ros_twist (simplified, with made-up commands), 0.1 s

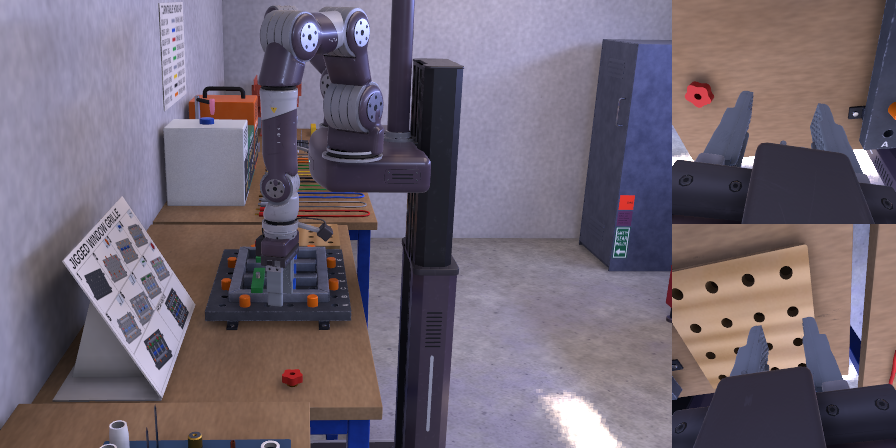R 223 -410 127, 0 0 -100, 0 -100 0, 35. L 209 378 129, 0 -1 -100, -27 -96 1, 56. Base. Camera 161 1751 692, -4 -96 -29, -100 4 2

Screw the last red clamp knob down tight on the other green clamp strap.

right_twist: {linear: {x: 0.000, y: 0.004, z: 0.002}, angular: {x: 0.00, y: 0.00, z: 0.00}}
right_gripper: {position: 0.035}
left_twist: {linear: {x: -0.030, y: 0.239, z: -0.042}, angular: {x: 0.01, y: 0.01, z: 1.13}}
left_gripper: {position: 0.056}
cmd_vel: {linear: {x: 0.000, y: 0.000}, angular: {z: 0.00}}
